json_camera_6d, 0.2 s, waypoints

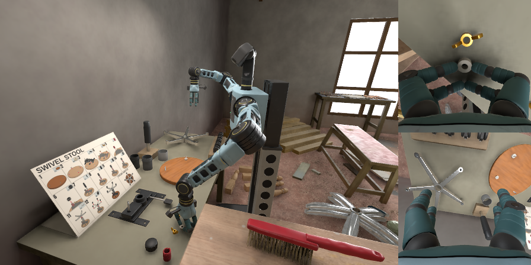R -36 -220 1449, -2 94 34, -8 33 -94, 112, tips 19 -66 131, 19 66 131, -19 66 131, -19 -66 131. L -56 411 845, -2 94 33, -58 -28 76, 19, tips 19 17 109, 19 -18 109, -19 -8 109, -19 7 109. Base. Camera 670, 2 -94 -34
{"right": {"position": [-0.036, -0.220, 1.449], "rotation": [0.996, 0.043, -0.072, -0.083, 0.334, -0.939], "gripper": 0.112, "thumb": [0.019, -0.066, 0.131], "index": [0.019, 0.066, 0.131], "middle": [-0.019, 0.066, 0.131], "ring": [-0.019, -0.066, 0.131]}, "left": {"position": [-0.056, 0.411, 0.845], "rotation": [-0.811, 0.178, -0.557, -0.584, -0.283, 0.761], "gripper": 0.019, "thumb": [0.019, 0.017, 0.109], "index": [0.019, -0.018, 0.109], "middle": [-0.019, -0.008, 0.109], "ring": [-0.019, 0.007, 0.109]}, "base": [0.000, 0.000, 0.000]}

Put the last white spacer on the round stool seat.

{"right": {"position": [-0.035, -0.220, 1.449], "rotation": [0.996, 0.044, -0.072, -0.083, 0.332, -0.940], "gripper": 0.112, "thumb": [0.019, -0.066, 0.131], "index": [0.019, 0.066, 0.131], "middle": [-0.019, 0.066, 0.131], "ring": [-0.019, -0.066, 0.131]}, "left": {"position": [-0.062, 0.384, 0.857], "rotation": [-0.811, 0.179, -0.557, -0.584, -0.283, 0.761], "gripper": 0.015, "thumb": [0.019, 0.015, 0.108], "index": [0.019, -0.015, 0.107], "middle": [-0.019, -0.007, 0.107], "ring": [-0.019, 0.006, 0.107]}, "base": [0.000, 0.000, 0.000]}
